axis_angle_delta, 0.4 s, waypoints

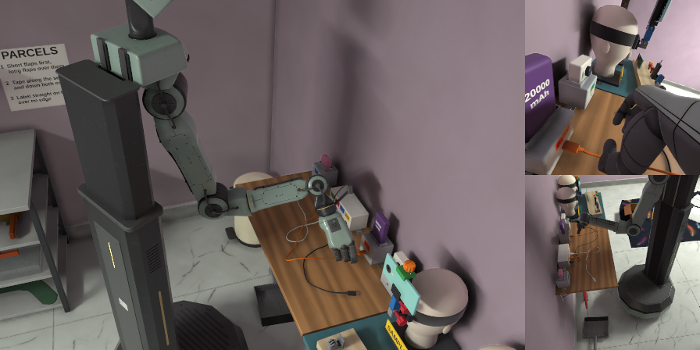R 404 -470 61, 24 -22 -95, -61 -79 3, 17, tips 22 31 129, 23 82 131, 8 53 89, -13 48 80. Base. Camera -644 -1002 1244, 60 53 -60, 67 -74 2

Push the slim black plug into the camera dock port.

position: -5.9 -4.8 -1.7; rotation: 0.59 0.20 0.78 1.6; gripper: 1.7; thumb: 0.0 0.0 0.0; index: -0.1 0.0 0.0; middle: 0.0 0.0 -0.1; ring: 0.0 0.1 -0.1
base: 0.0 0.0 0.0
